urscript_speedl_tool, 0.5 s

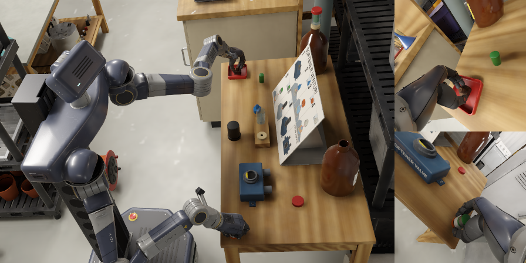R -54 1441 818, 0 100 -1, 98 0 18, 27, tips 16 24 124, 23 66 126, 6 67 125, -10 43 56, -22 42 51. L 8 1424 1685, 0 100 0, -73 0 -68, 22, tips 14 -28 125, 24 -65 125, 7 -66 126, -10 -41 65, -22 -40 58. Base. Camera 1462, -9 74 67, 99 13 0

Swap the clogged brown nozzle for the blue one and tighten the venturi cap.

speedl(in_tool([0.000, 0.000, 0.000, 0.00, 0.00, 0.00]), a=5) # right
rq_move(223) # right
set_thumb([-0.003, 0.000, 0.000]) # right
set_index([0.000, 0.000, 0.000]) # right
set_middle([0.000, 0.000, 0.000]) # right
set_ring([0.000, 0.000, 0.000]) # right
set_little([0.000, 0.000, 0.000]) # right
speedl(in_tool([0.004, 0.001, -0.032, 0.00, 0.00, -0.02]), a=5) # left
rq_move(185) # left
set_thumb([0.002, 0.004, 0.000]) # left
set_index([0.000, -0.003, 0.002]) # left
set_middle([0.000, -0.004, 0.000]) # left
set_ring([0.000, 0.002, 0.002]) # left
set_little([0.002, 0.000, 0.002]) # left
set_base([0.000, 0.000, 0.000])
